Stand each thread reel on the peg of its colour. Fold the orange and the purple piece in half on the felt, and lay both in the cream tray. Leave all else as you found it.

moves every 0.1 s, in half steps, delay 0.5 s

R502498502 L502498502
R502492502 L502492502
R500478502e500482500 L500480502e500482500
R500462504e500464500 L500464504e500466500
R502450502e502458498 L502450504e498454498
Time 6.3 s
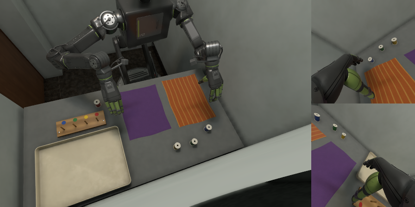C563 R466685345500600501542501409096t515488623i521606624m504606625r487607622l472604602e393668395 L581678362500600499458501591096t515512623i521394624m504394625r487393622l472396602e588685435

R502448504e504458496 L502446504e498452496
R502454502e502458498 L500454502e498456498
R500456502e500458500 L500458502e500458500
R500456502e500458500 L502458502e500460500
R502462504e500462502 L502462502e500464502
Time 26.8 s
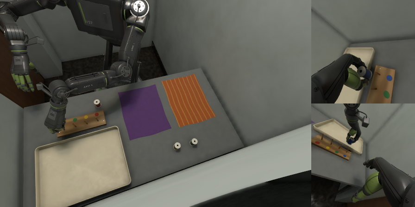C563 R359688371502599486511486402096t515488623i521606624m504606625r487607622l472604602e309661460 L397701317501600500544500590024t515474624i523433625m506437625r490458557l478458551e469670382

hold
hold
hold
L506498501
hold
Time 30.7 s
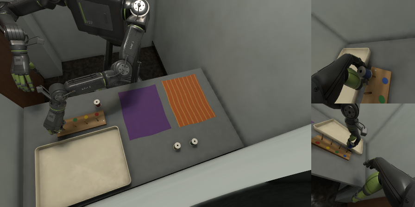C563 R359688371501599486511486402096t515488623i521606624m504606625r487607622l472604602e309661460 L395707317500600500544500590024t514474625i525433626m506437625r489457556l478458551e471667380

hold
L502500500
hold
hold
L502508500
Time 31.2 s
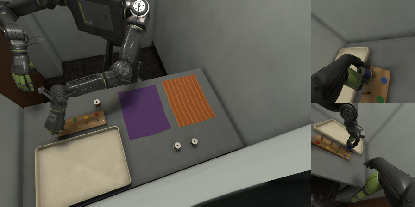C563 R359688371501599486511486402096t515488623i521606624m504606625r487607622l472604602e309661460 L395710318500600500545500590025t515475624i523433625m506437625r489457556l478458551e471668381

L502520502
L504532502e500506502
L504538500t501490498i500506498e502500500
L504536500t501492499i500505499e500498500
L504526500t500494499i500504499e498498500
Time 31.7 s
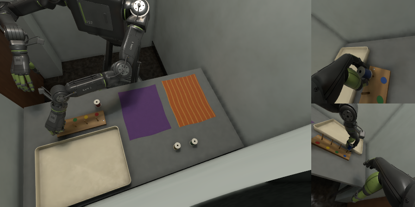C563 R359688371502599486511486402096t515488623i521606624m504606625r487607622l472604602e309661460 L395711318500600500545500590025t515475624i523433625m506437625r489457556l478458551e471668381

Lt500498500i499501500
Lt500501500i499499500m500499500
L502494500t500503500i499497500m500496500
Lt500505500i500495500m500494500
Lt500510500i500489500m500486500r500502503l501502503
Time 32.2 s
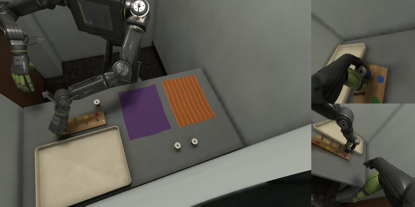C563 R359688371502599486511486402096t515488623i521606624m504606625r487607622l472604602e310661460 L395720318500600500545500590025t515475624i524433625m506438625r489457556l478458551e471669381

L502496504t500506500i500492500r500501503l500501503
Lr500502506l501502506
Lr500501503l500501504
L502494502r500500502l500500503
L502480500498498500500r500500502l500500502
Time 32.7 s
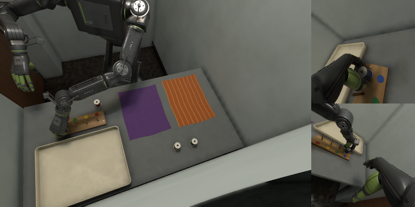C563 R359688371502599486511486402096t515488623i521606624m504606625r487607622l472604602e309661460 L395721317500600500544500590034t515479625i523429625m506433625r489457556l478458551e471669381

L502460500498494500500
L504434500500490500500r500500502
L512416501500486500500r500500502l501500501
L540422498500484500500
L571442498500484500500
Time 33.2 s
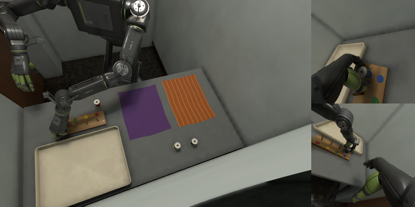C563 R359688371502599486511486402096t515488623i521606624m504606625r487607622l472604602e309661460 L395720318500600500544500590047t515484625i523422625m506422625r490459562l478460557e471669381

L593468494500484500500r500501501e576498486
L603488493502484500500
L607498494502484500500
L607500496500484500500
L605500495500484500500
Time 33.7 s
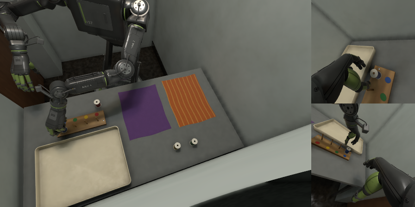C563 R359688371502599486511486402096t515488623i521606624m504606625r487607622l472604602e309661460 L400703317500600499534501594047t515484625i523422625m506422625r490459565l479461559e475664378

L605498493500484500500
L605500493500484500500e573498514
L607500494500482500500
L607498494502482500500
L605498495502484500500
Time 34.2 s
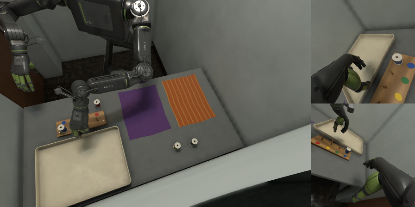C563 R359688371502599486511486402096t515488623i521606624m504606625r487607622l472604602e309661460 L428700315500600499519501598047t515484625i523422625m506422625r490460566l479461559e497666377

L605498493500484498500
L607498494500484498500
L605500493500484500500e561486529
L605500493500484500500
L605498495500484500500
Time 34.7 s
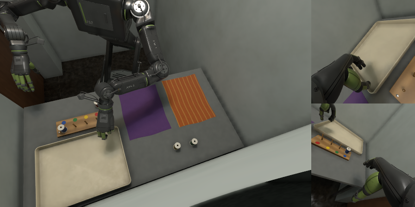C563 R359688371502599486511486402096t515488623i521606624m504606625r487607622l472604602e309660460 L457700313499600500503500600047t515484625i523422625m506422625r490460566l479461559e518667382

L605498495500484500500
L605498493500484500500
L605498493500484500500
L605498495500482498500
L603498495500482498500
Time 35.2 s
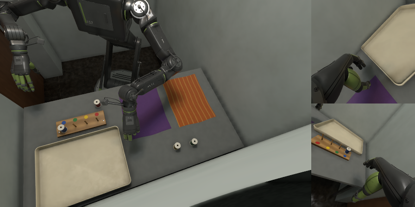C563 R359688371501599486511486402096t515488623i521606624m504606625r487607622l472604602e309660460 L485700311500600500488500599047t515484625i523422625m506422625r490460566l479461559e535665390

L603498495500484500500e530480523
L605498493498484500500
L605498493498484500500
L603498495500484500500
L603498495500484500500
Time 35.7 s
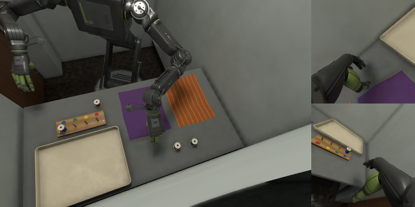C563 R359688371501599486511486402096t515488623i521606624m504606625r487607622l472604602e309660460 L514701309500600500472500596047t515484625i523422625m506422625r490460566l479461559e546661398

L603498493500484498500
L603498495500482498500
L601500495498484500500
L589518496498486500500
L571538498500490498500
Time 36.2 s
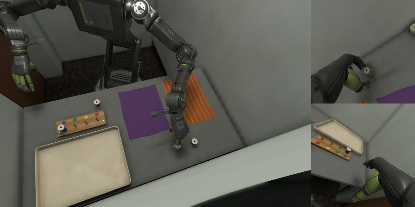C563 R359688371501599486511486402096t515488623i521606624m504606625r487607622l472604602e309660460 L543701307500600500458500591047t515484625i523422625m506422625r490460566l479461559e553657404

L542542499
L516534502
L500520502
L498506502
hold
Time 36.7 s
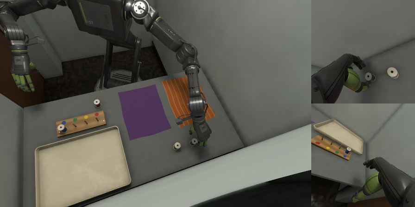C563 R360688371501599486511486402096t515488623i521606624m504606625r487607622l472604602e309661460 L569704306500600500446500584047t515484625i523422625m506422625r490460566l479461559e553656404

hold
hold
hold
L498496504
L496496504
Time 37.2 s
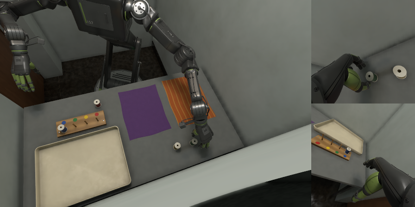C563 R359688371501599486511486402096t515488623i521606624m504606625r487607622l472604602e309661460 L573711305500600500445500583047t515484625i523422625m506422625r490460566l479461559e550659402

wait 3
L498510502
L496526504
L496542504e494508499
L498548502e489514495
L500542502e487518495
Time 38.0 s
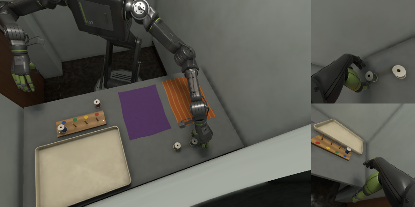C563 R359688371501599486511486402096t515488623i521606624m504606625r487607622l472604602e309661460 L573711305501600500445500583047t515484625i523422625m506422625r490460566l479461559e551659402

L498532502e489514495
L500516504
hold
hold
hold
